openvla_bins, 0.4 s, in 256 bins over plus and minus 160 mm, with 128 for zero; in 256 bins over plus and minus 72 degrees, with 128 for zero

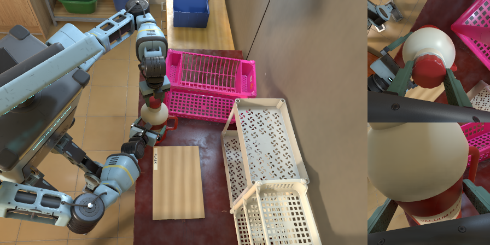R -141 5 1249, 27 -50 82, 93 35 -9, 107. L -120 -87 1143, -9 51 85, 91 -31 29, 50. Base. Camera 1211, 9 -52 -85

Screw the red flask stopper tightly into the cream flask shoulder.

128 128 128 128 128 128 227 128 128 128 128 128 129 148 128 128 128
